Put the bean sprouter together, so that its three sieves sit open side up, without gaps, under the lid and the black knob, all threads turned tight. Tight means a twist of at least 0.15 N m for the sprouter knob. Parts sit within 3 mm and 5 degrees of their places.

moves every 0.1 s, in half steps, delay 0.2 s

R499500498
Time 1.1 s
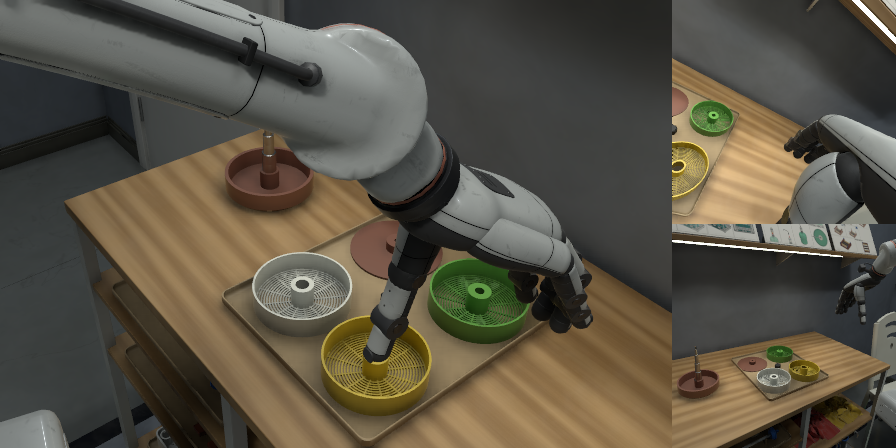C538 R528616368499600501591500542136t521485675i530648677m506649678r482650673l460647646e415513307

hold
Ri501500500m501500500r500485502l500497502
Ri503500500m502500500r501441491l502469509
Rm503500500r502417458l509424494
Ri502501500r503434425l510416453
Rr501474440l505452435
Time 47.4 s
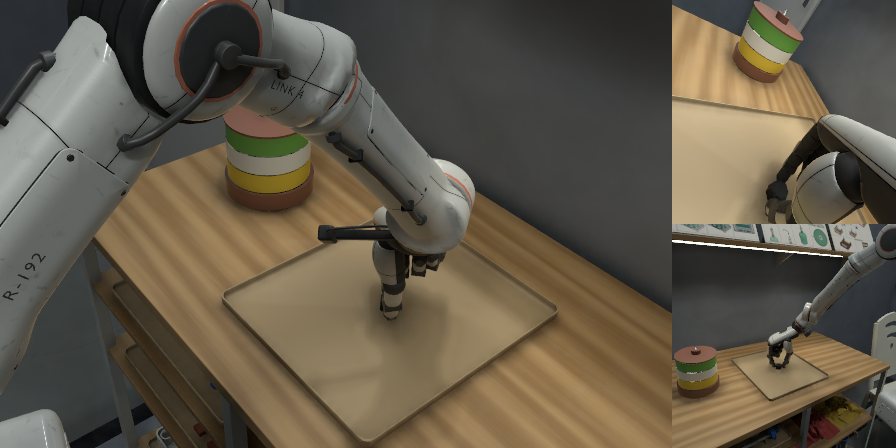C538 R521681444500600500502500600013t521540676i522586678m509562603r486557591l470556582e473545359

Rm500500496r500501496
Rt502517496m500500496r500501496l500501497
Rm500500496r500501496l500501497
Rt502517495m500500496r500501496l500501497
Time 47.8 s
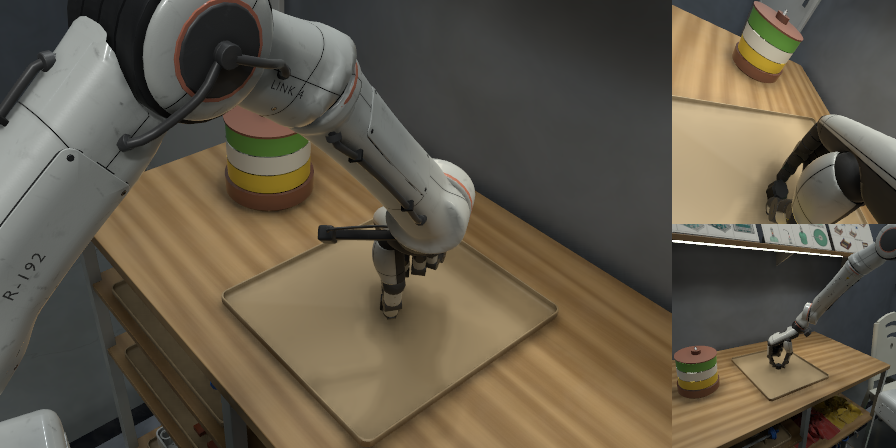C538 R521681444500600500502500600012t521541676i522586678m509562598r486557587l470557578e473545359

Rm500500496r500501496l500501497
Rm500501496r500501497l500501497
hold
R499490498m500502498r499502499
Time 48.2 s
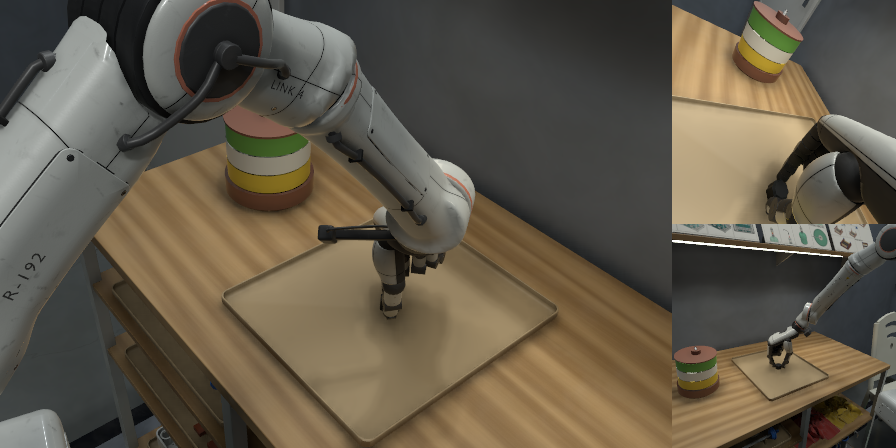C538 R521681444500600500502500600012t522541676i522586678m509562593r486559582l469559574e473545359

R499464498
R497434503
R487412516
R475406533
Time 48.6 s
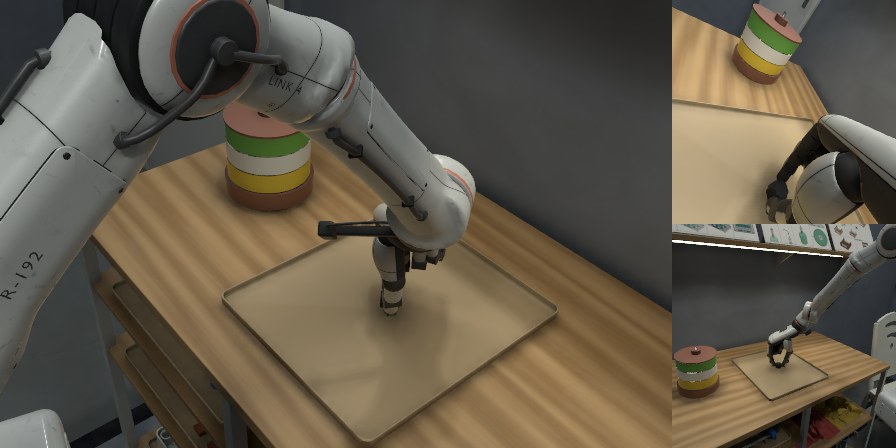C538 R521676445500600500502500600013t522541676i522586678m509564589r486560580l469559572e470541357

R462414554498502501500
R453426569
R448436576
R448438578
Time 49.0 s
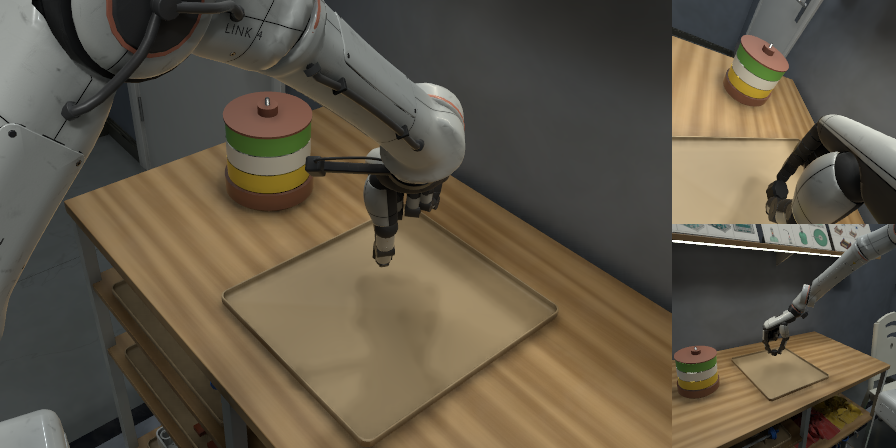C538 R515658454500600500503500600013t522541676i522586678m509564589r485560580l469559572e462536356

R446440577
R446440580503502500500
R446442580
R445446581
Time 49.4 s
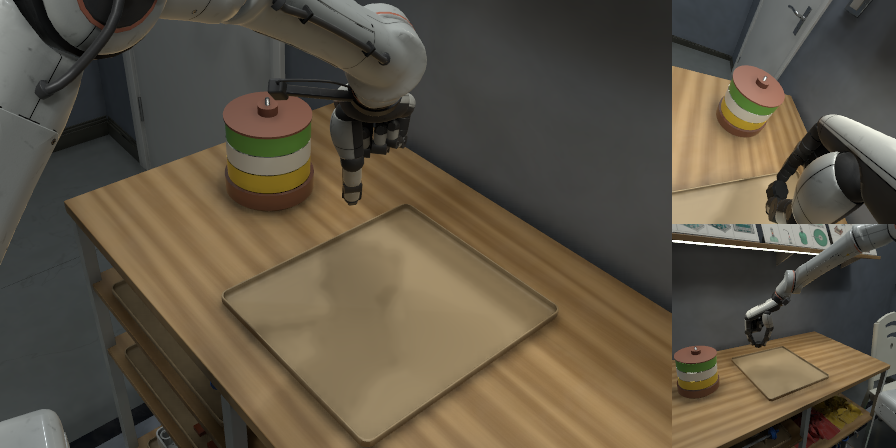C538 R503645472500600499503501600013t522541676i522586678m509564589r485560580l469559572e456536361

R443452582502502499500
R441464586
R440478588
R439490590
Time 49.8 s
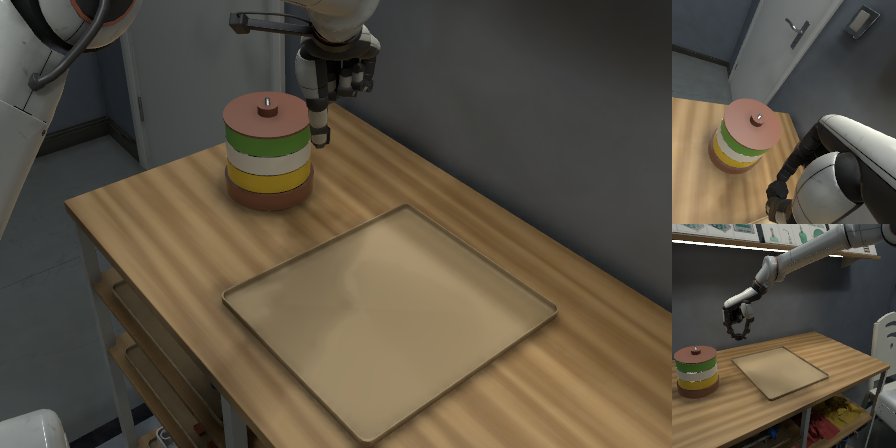C538 R491634490500600499504501600013t522541676i522586678m509564589r485560580l469559572e451540369

R439502590503502500500
R443510585
R453514569
R467510548
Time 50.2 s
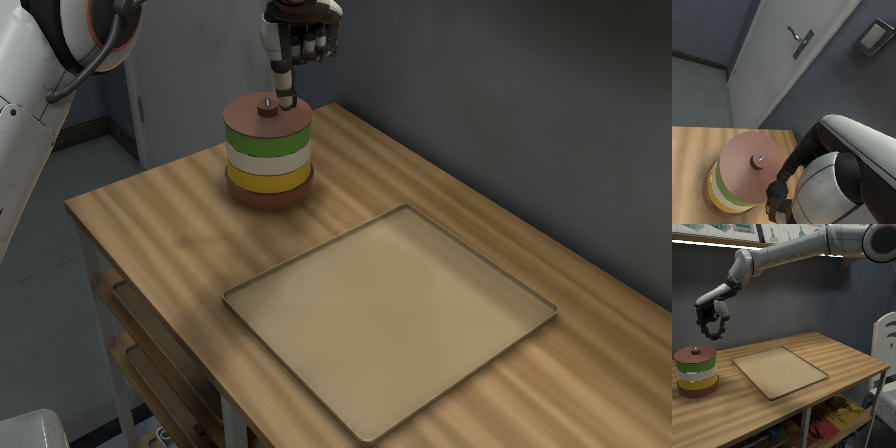C538 R479633508500600499505501600013t522541676i522586678m509564589r485560580l469559572e448550379

R484504521
hold
R500496497
hold
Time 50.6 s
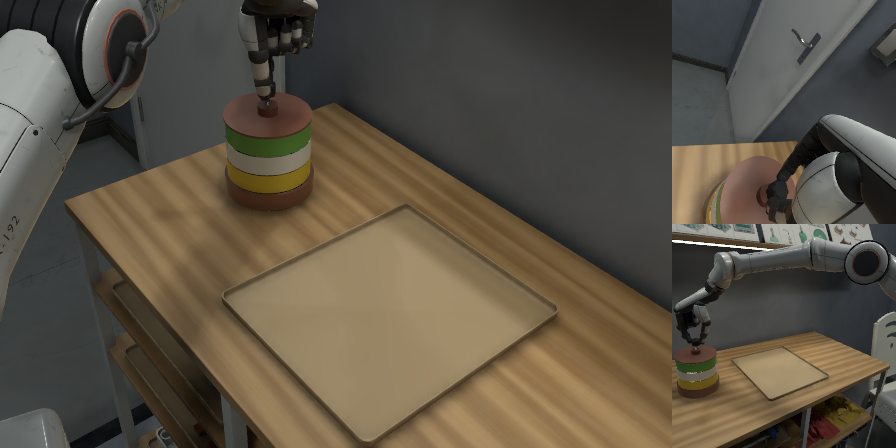C538 R472635519500600499505501600013t522541676i522586678m509564589r485560580l469559572e446561387

R499498498
R497502500502500499500
R497504500502500496500
R497506500
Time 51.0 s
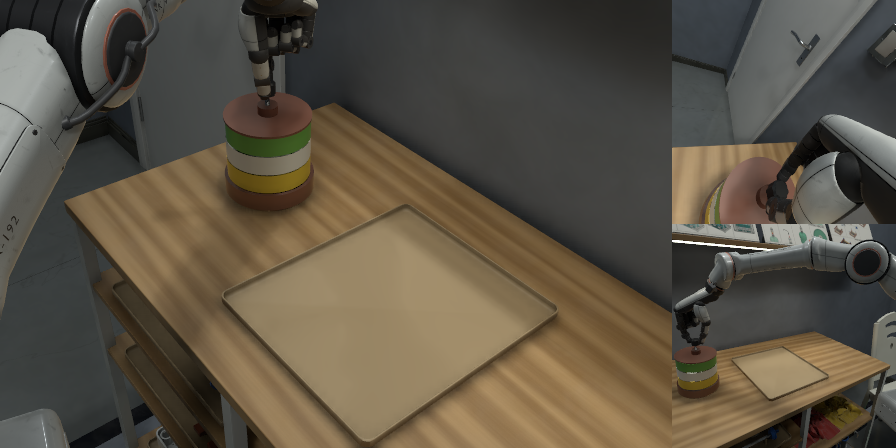C538 R472635519500600500505500600013t522541676i522586678m509564589r485560580l469559572e446561387

R497506500500500497500
R499508498
R499506496
R499506496
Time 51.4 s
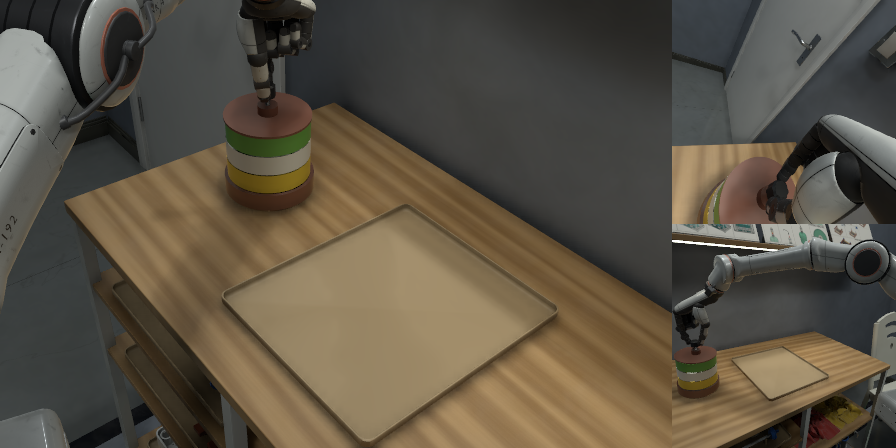C538 R471638520502600500505499600013t522541676i522586678m509564589r485560580l469559572e446561387

R500506497
R499506498
R499504498
R497504497
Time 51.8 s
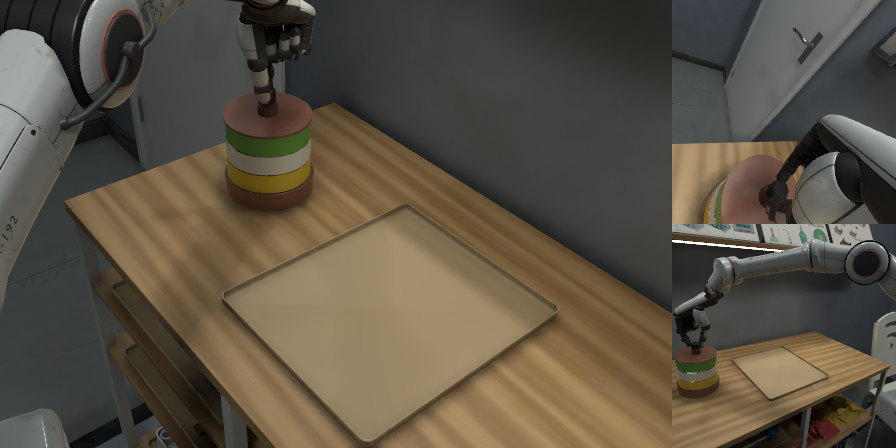C538 R472639520502600500505499600013t521541676i522586678m509564589r485560580l469559572e446561387

R499498498
hold
R497498497
hold
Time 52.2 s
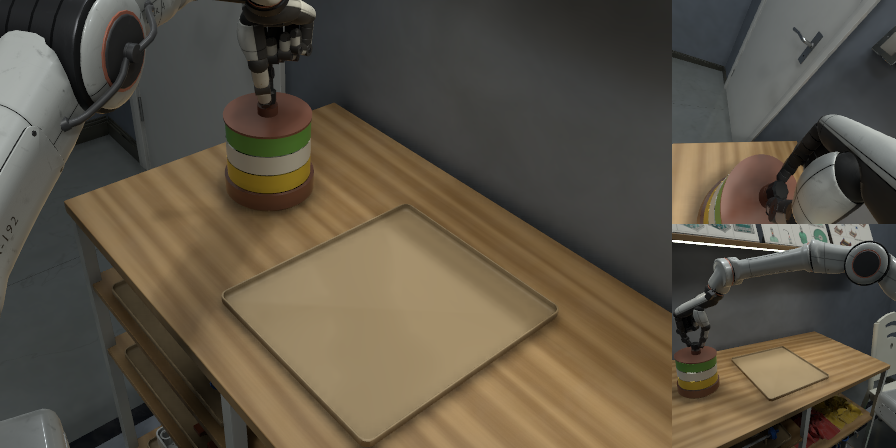C538 R472639520502600500505499600013t521541676i522586678m509564589r485560580l469559572e446562387

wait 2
Rt500504499i500496499m500500501r500500501l500500501
Rt500498500i500502500m500500502r500499502l500499502
Rt500496500i501504500m500499504r500499503l501499503
Rt495497500i505503500r500499503
Rt488501500i511499500m500500503r500500503l501500502
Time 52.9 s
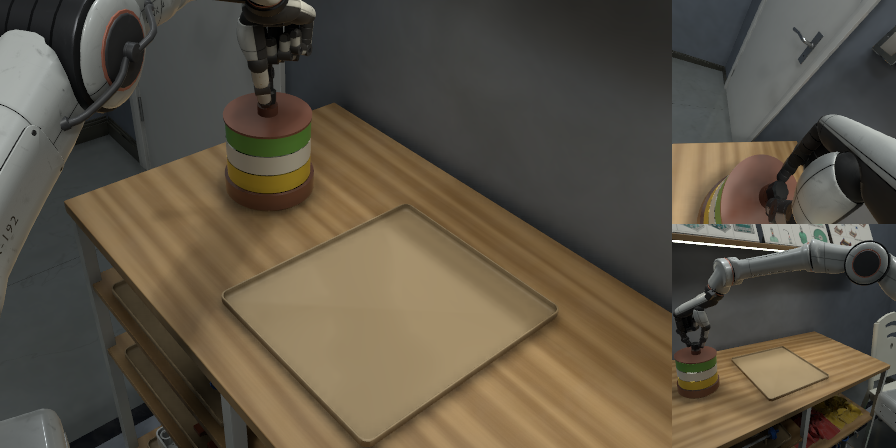C538 R471639520502600500505499600016t521539676i522588678m509564591r486560582l468559574e446561387

Rt483506500i516494500m500500503l500500502
Rt485509500i514491500r500500502
Rt493509500i507492500m500500502r500499502l501499502
Rt500508500i499493499
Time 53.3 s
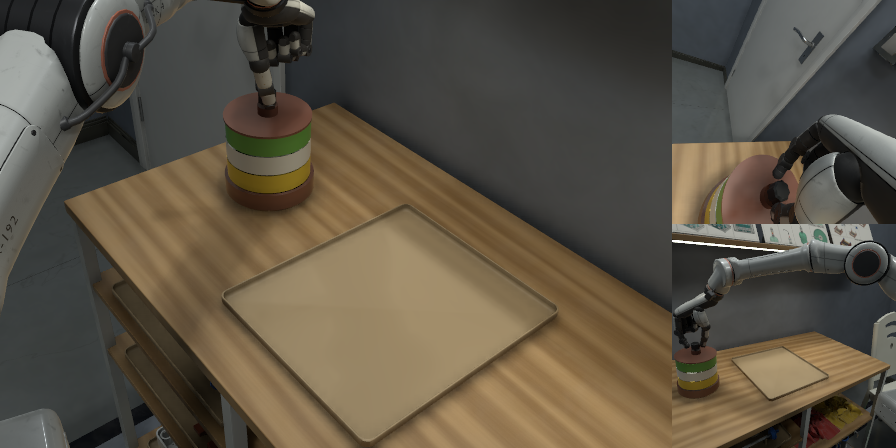C538 R471640520502600500505500600015t509539676i535587679m509564595r486559585l469558576e446561387

Rt505507500i496494499m500500502r500500501
Rt506505500i496495499r500500501
Ri497498499
Rt506503499i496499499r500500501l500500501
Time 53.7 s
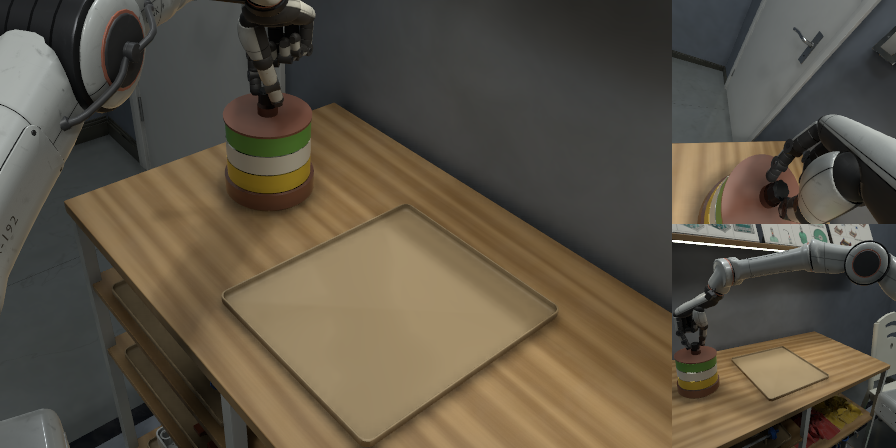C538 R471639520502600500505499600002t503547677i539578678m509564597r486559587l469557578e446561387

Rt508502499i495500499
Rt510501499i494500499
Rt511501499i493500498m500500501
Rt511502499i492499498
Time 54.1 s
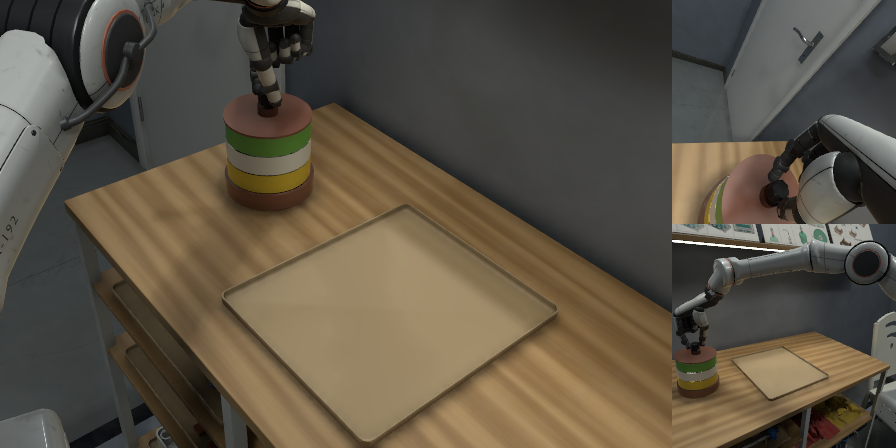C538 R471640520502600500505499600006t506545676i535581679m509564598r486559588l469557579e446561387

Rt511503499i493497499r500500501
Rt510504499i494496499
Rt506501500i496500500
Rt504499500i498502500
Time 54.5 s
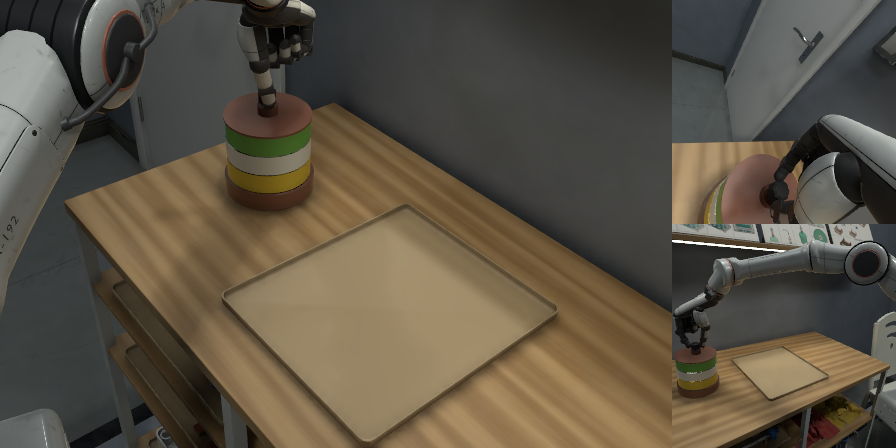C538 R471640520502600500505499600014t516540676i525586679m509564599r486559589l469557579e446561387

Rt502497500i500504500
Rt499497499i503503499
Rt491500500i509500500
Rt484505500i514496500
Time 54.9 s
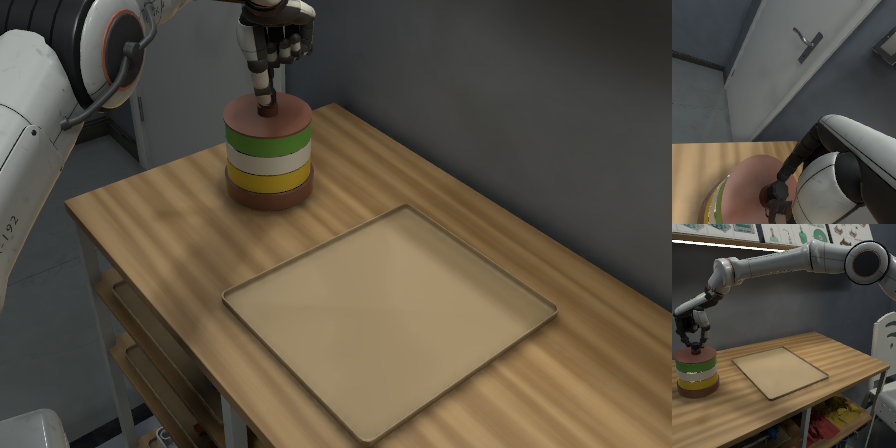C538 R471639520502600501505499600018t521537677i522589679m509564599r486559589l469557579e446561387

Rt483509500i515491500
Rt490509500i510491500
Rt498508499i502493499
Rt504507500i497494499
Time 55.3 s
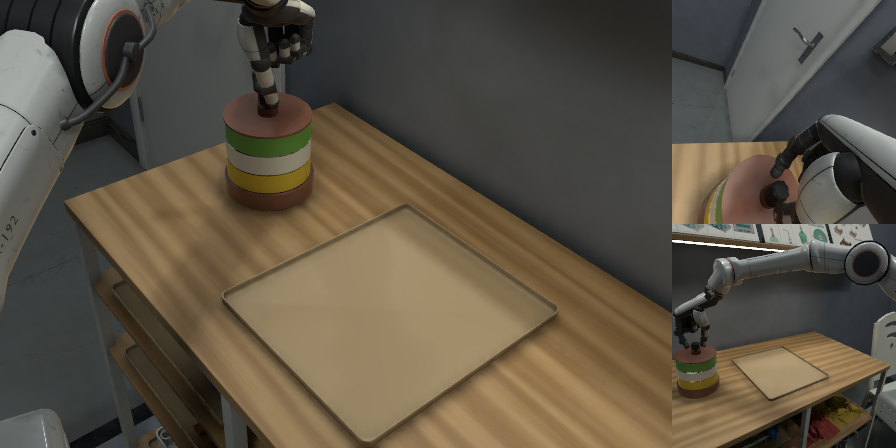C538 R471639520502600500505499600009t503543677i540584679m509564599r486559589l469557579e446561387

Rt505507500i495494499
Rt506504500i497497500
Ri497498499
Rt507502499i496499498
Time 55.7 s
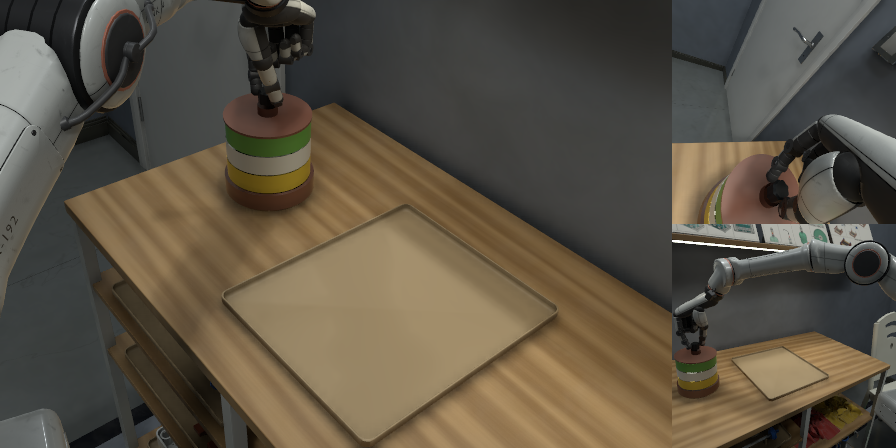C538 R472639520502600500505499600002t503547677i539578678m509564599r486559589l469557579e446561387

Rt509501499i495500498
Rt511501499i493500499
Rt512502499i492499499
Rt511503499i492498499
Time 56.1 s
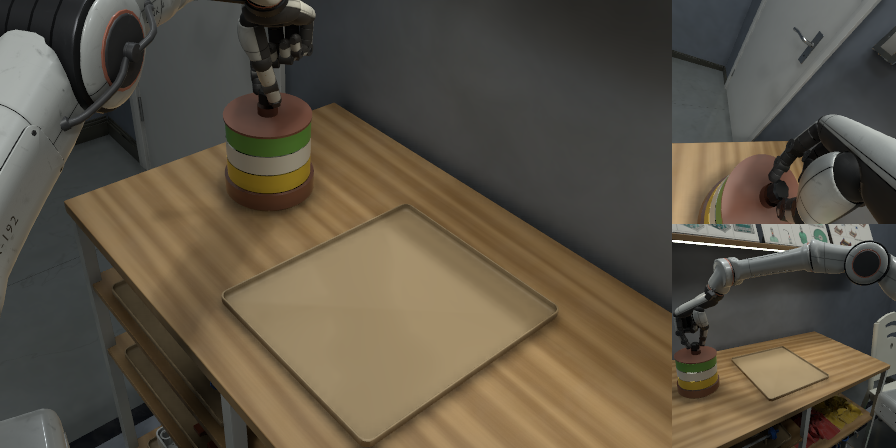C538 R471640520502600500505500600007t506545676i535581678m509564599r486559589l469557579e446561387

Rt510504499i493497499
Rt509505499
Rt505504499i498496499
Rt503500499i500500499
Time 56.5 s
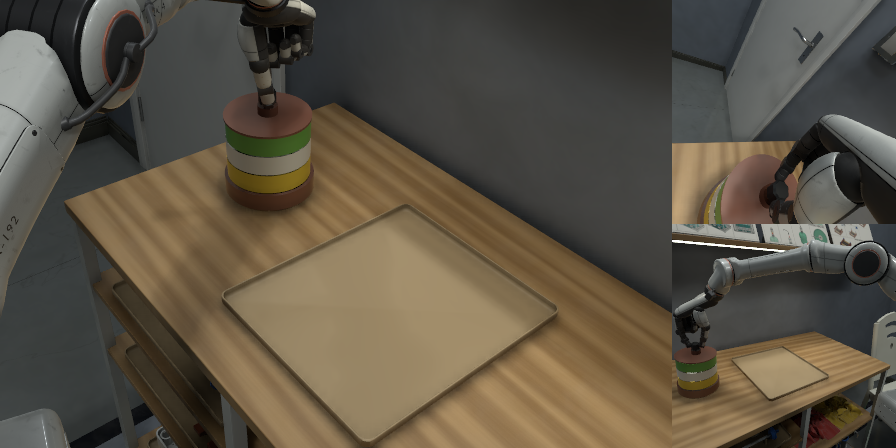C538 R472640520502600501505499600014t517540676i523586679m509564599r486559589l469557579e446561387

Rt502497500i500503500
Rt502497500i500504500
hold
hold
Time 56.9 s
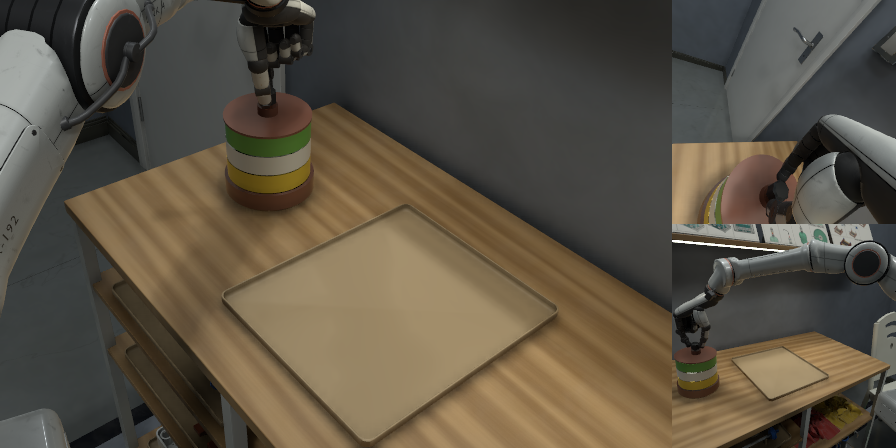C538 R471640520502600501505499600016t521538676i522588679m509564599r486559589l469557579e446561387

Rt500499500
Rt500500501
Rt500501500i500502500m500499502r500500501
Rt500503500i499503499m499498506r500500503l501498504
hold
Rt500504500i500495500r500499504l501499504
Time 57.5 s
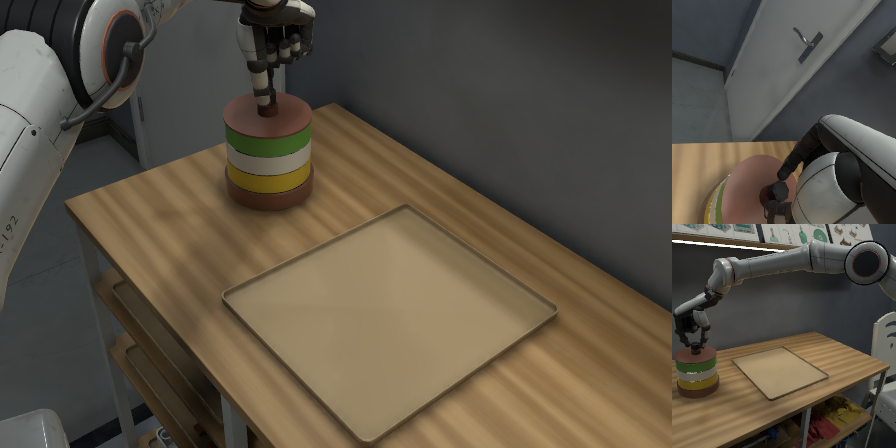C538 R471639520502600500505499600019t522537677i522592679m509563601r486559589l469557580e446561387

Rt500505500i500496500m500500501
Rt499500500i500495500
Rt500499500i500495500
Ri500495500
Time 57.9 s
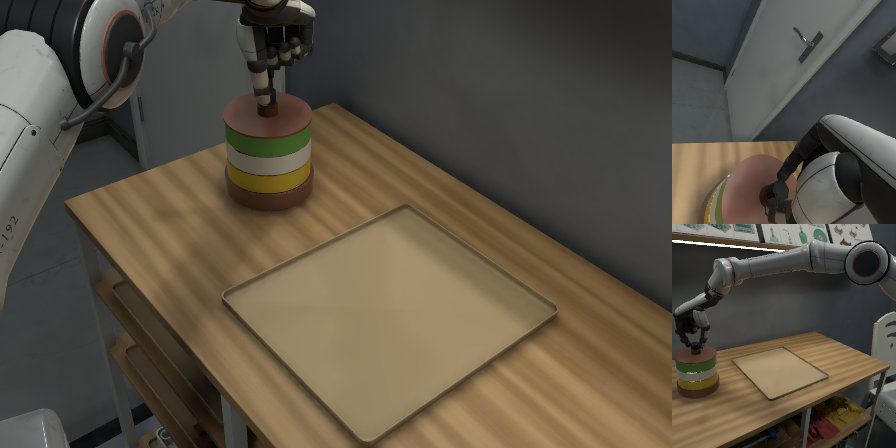C538 R471639520502600500505499600015t521539677i522588678m509562605r486558594l470555584e446561387

Rt500505499i500498499m500500499r500500499
Rt500507499i500498499m500500496r500500496l500501497
Rt500508499i500497499m500500495l501500496
Rt500506499i500496499m500500495r500500496l501500496
Rm500500496r500501496l500501497
Rm500500497
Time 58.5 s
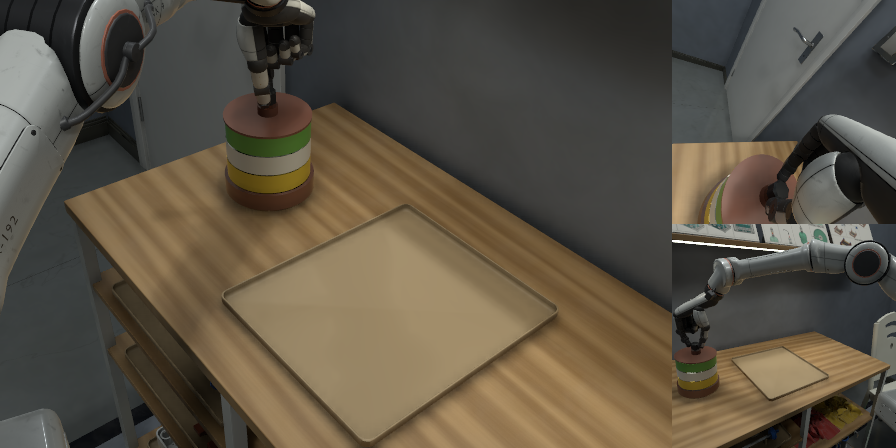C538 R471639520502600500505499600013t521541677i522587678m509562601r486557590l470556581e446561387

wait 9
Rt500503499i500497499m500500501r500500501l500500501
Rt500497500i500503500m500500503r500500503l500500502
Rt499495500i501505500m500500504r500500504l500500503
Rt493497500i506503500m500500504r500500504l501500503
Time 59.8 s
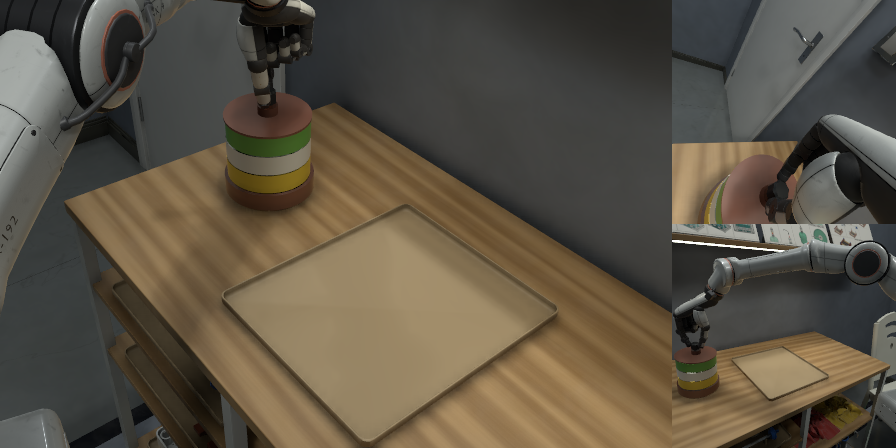C538 R471639520502600500505499600015t521539677i522588678m509562599r486558588l469557580e446561387

Rt486502500i513499500m500500504r500500503l501500503
Rt482508500i516493500r500500503
Rt486509500i514491500m500501502l500500502
Rt494509500i505492500m500501502r500500502l500500502
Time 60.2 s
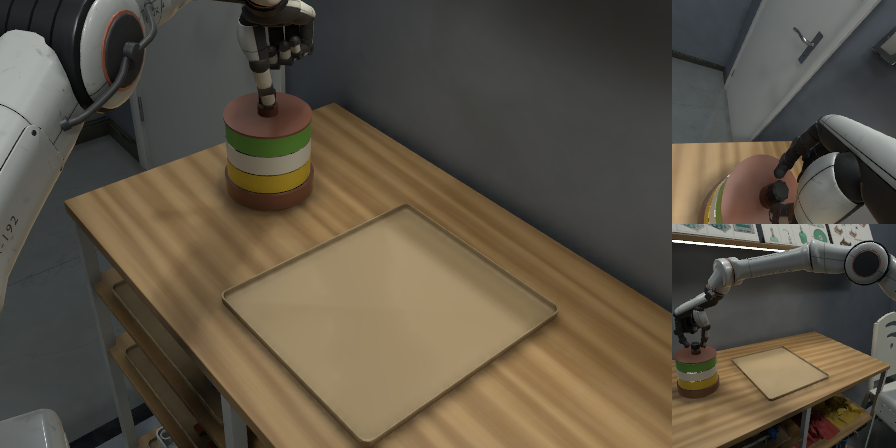C538 R471640520502600500505499600015t507540677i536588678m509562604r486558593l470557584e446561387

Rt502507500i499493499
Rt505507500i495494499m500500502r500500501l500500501
Rt506504500r500500501l500500501
Ri497498500
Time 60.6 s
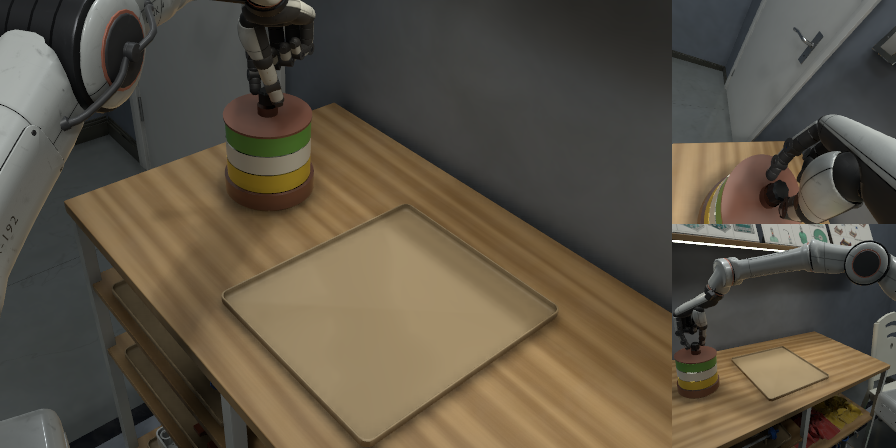C538 R472640520502600500505499600002t502548677i539578678m509563607r486558595l470557586e446561387

Rt507502499i497499499r500500501
Rt508501500i495500499
Rt510500500i493501499m499500501
Rt511501499i492501499l500500501
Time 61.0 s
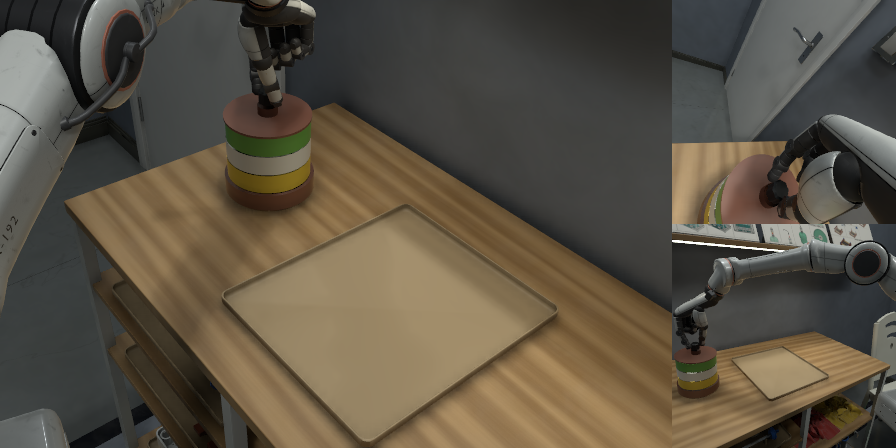C538 R472640520502600500505499600005t505546677i536581678m509563607r486558596l469557586e446561387

Rt512502499i492500499
Rt512503499i493498499r500500501
Rt510504499i495497499
Rt506500500i496501500
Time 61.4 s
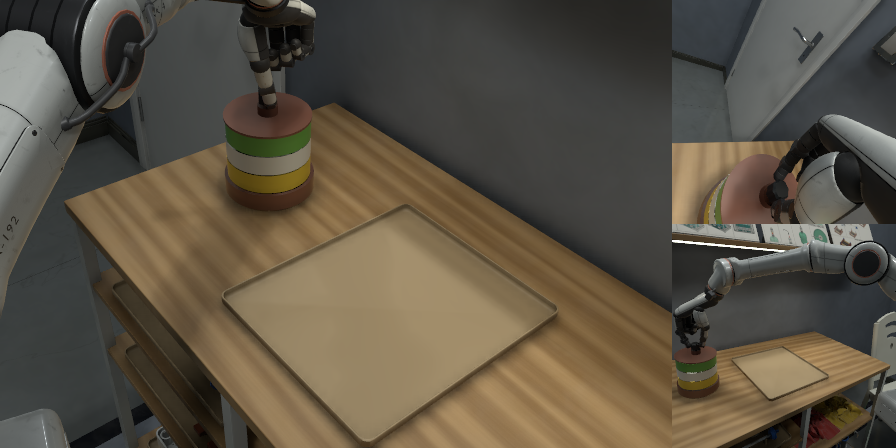C538 R472640520502600500505499600013t515541677i525586679m508563608r486558597l469557587e446561387

Rt503497500i498503500
Rt502496500i499505500
Rt498497500i504504500
Rt490501500i511501500
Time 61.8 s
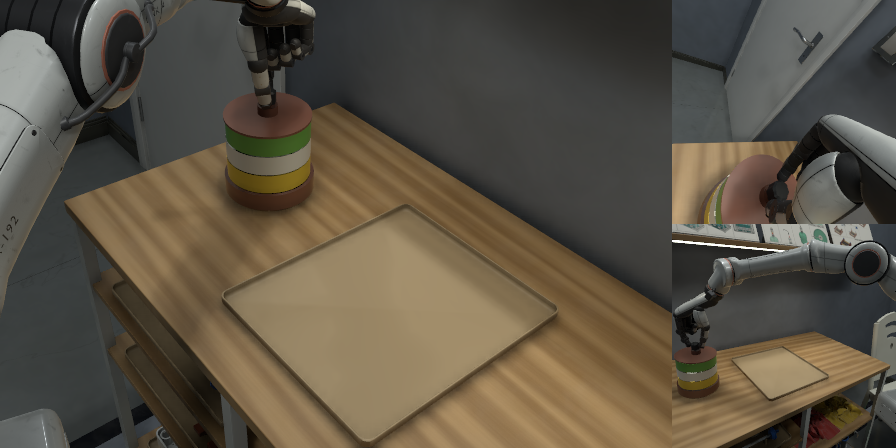C538 R471639520502600500505499600018t521537677i522589679m508563608r486558597l469557587e446561387

Rt483506500i516495500
Rt483509500i515491500
Rt490509499i508491499
Rt499508499i501493499
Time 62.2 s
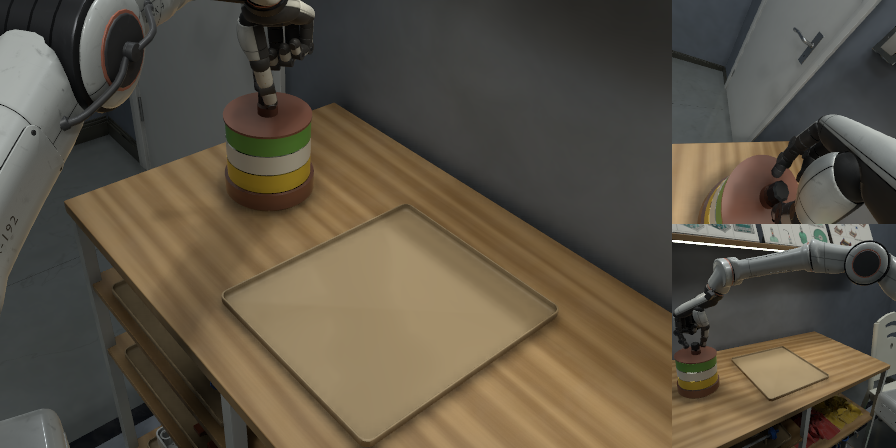C538 R471639520502600500505499600014t507540678i537588679m508563608r486558597l469557587e446561387

Rt504507500i496494499
Rt506506500i496494499
Rt506504500i497497499
Rt506502500i497499500
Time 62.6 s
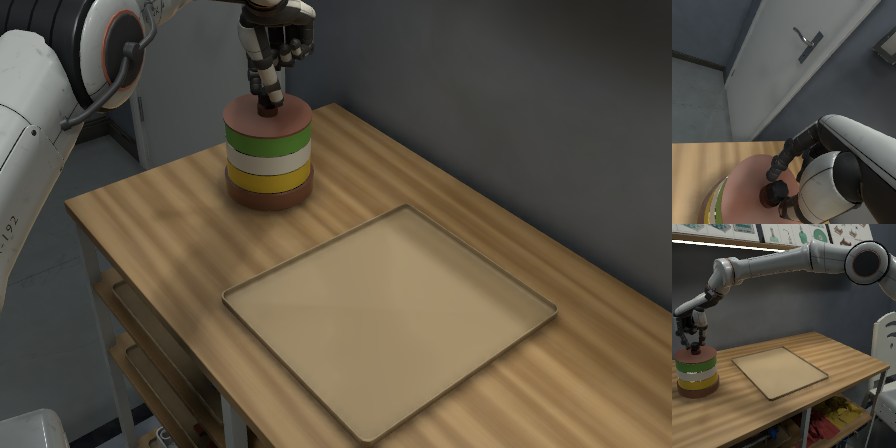C538 R472639520502600500505499600002t502548677i539578678m508563608r486558597l469557587e446561387

Rt507501499i495500499
Rt509500499i494501499
Rt511501500i493501499
Rt512501500i493500499
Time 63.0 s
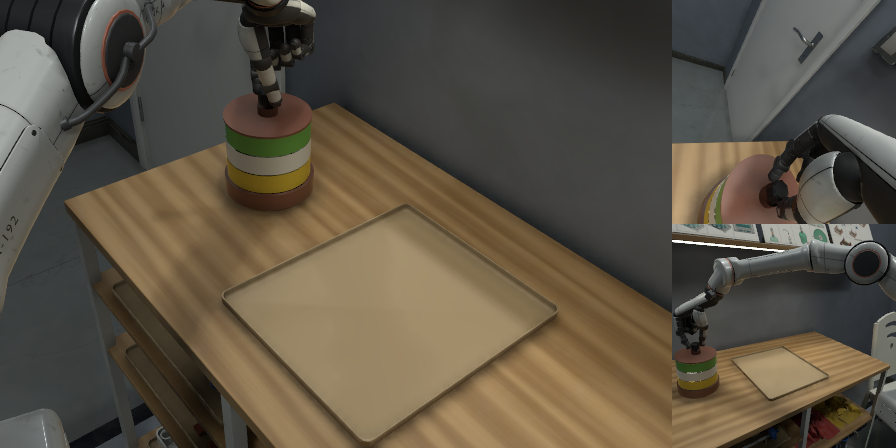C538 R471640520502600500505499600007t506545677i534582678m508563608r486558597l469557587e446561387

Rt512503499i493499499
Rt511504499i493497499
hold
Rt504499500i497502500
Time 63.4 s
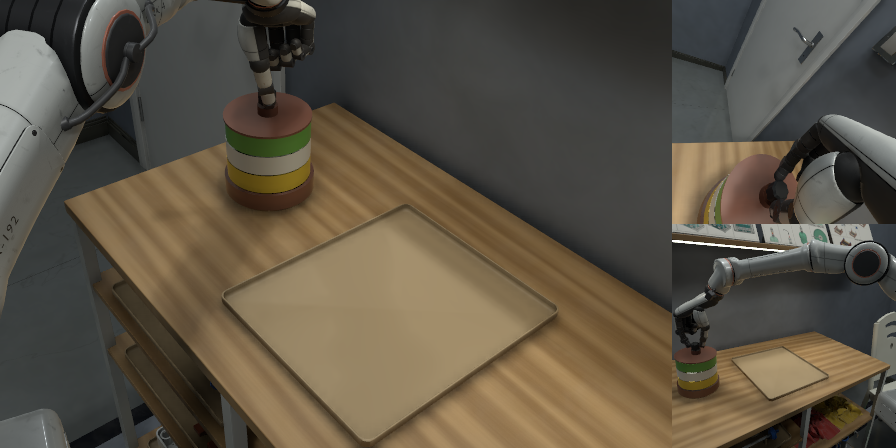C538 R472640520502600500505499600013t516540677i526587679m508563608r486558597l469557587e446561387

Rt503496500i500505500
Rt500496500i501504500
Rt493499500i507502500
R500498497t485504500i514497500
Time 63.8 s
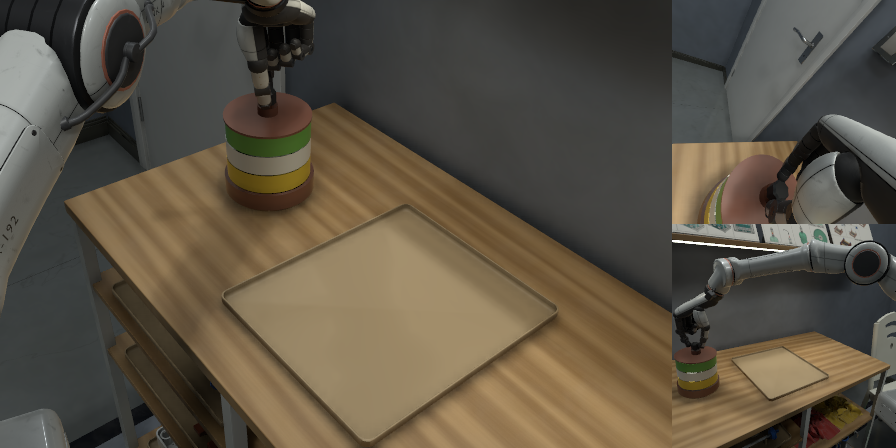C538 R471640520502600500505499600018t521537677i522590679m508563608r486558597l469557587e446561387

Rt483508500i517493500
Rt488510499i512491499
Rt496508499i504492499
Rt502507499i498493499
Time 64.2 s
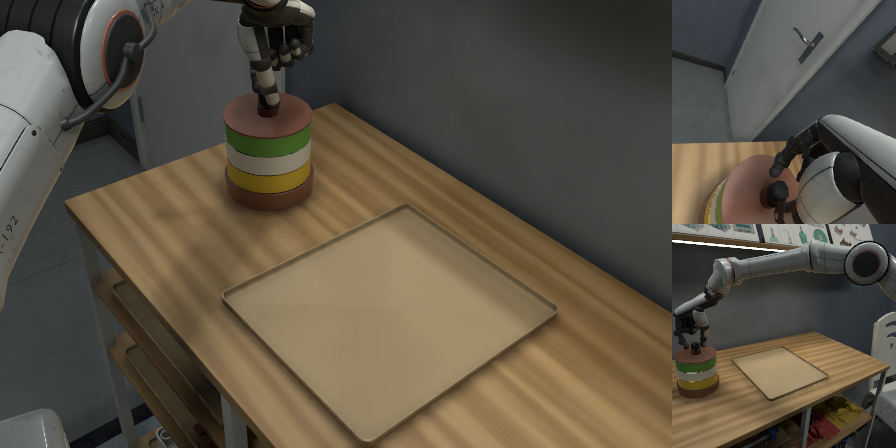C538 R471640520502600500505499600009t502544677i541584679m508563608r486558597l469557587e446561387

Rt505507500i495494499
Rt505505500
Rt505503500i497499500
Rt507502500i497500500
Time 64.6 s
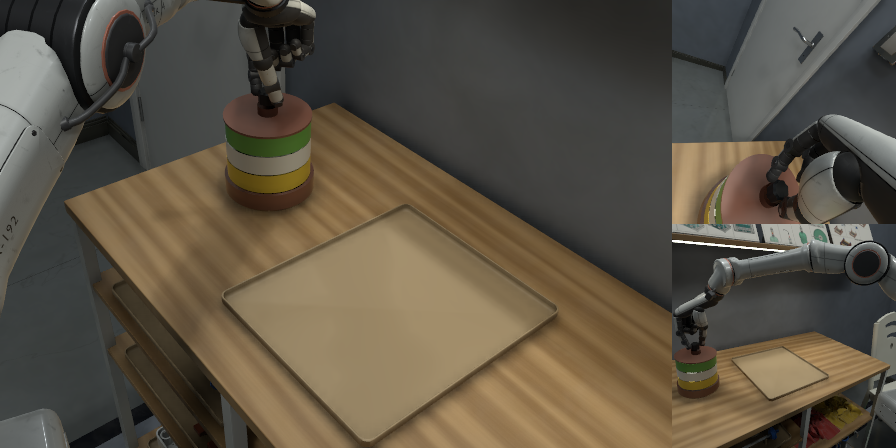C538 R472640520502600500505499600002t503548677i539578678m508563608r486558597l469557587e446561387

Rt509501499i495501499
Rt510501499i493501499
Rt511501499i492501499
Rt512502499i492500499
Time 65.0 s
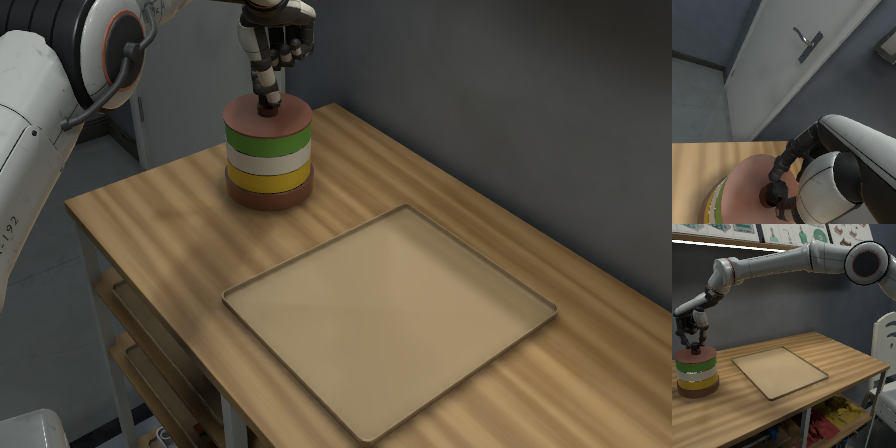C538 R472640520502600500505499600008t508543677i533583678m508563608r486558597l469557587e446562387

Rt511503499i493498499
Rt509505499i495497499
Rt505500500i497501500
Rt503497500i499504500
